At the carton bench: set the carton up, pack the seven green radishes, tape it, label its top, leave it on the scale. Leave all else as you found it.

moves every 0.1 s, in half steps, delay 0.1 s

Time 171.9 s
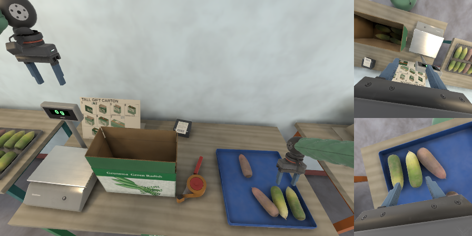C542 R644696344497592460400500509065e638558274 L391577379500600493400500506070e314540282

R491572461500494500500
R491576461500494500500
R494572462
R498560466
R497544474
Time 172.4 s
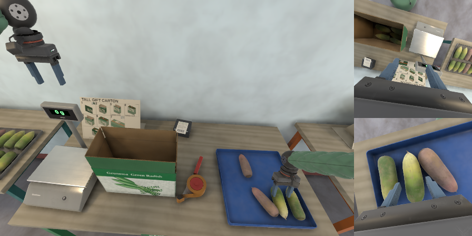C542 R643717334498591460400500505065e635565279 L391577379500600493400500506070e314540282

R497534478
R499516488
R499504494
hold
hold
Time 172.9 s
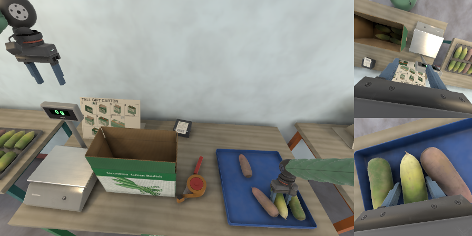C542 R643724331498592460400500505065e633568280 L391576379500600493400500506070e314540282

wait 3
R500494496500498500500
hold
R500494498
hold
hold
